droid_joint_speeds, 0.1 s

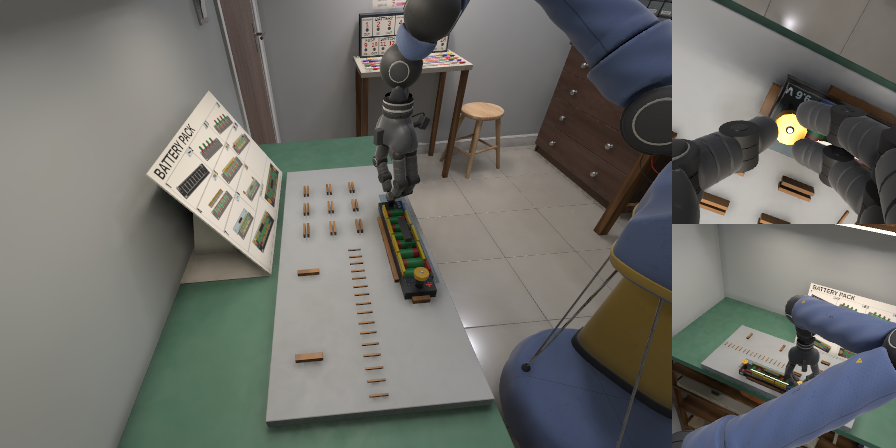R joints 2 126 -4 128 -65 26 49, 490 -557 911, 0 -1 -100, 13 99 -1, 11, tips 0 -16 176, 15 18 177, -15 17 178. Torso joints 469. Base. Camera 930 -92 1332, -40 -66 -64, -83 55 -5

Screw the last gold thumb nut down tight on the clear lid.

[0.02, -0.09, 0.06, 0.00, -0.14, -0.02, 1.82, 1.00, 0.000, 0.000, 0.000, 0.000, 0.000, 0.000, 0.000, 0.000, 0.000, 0.000, 0.000, 0.000, 0.00]
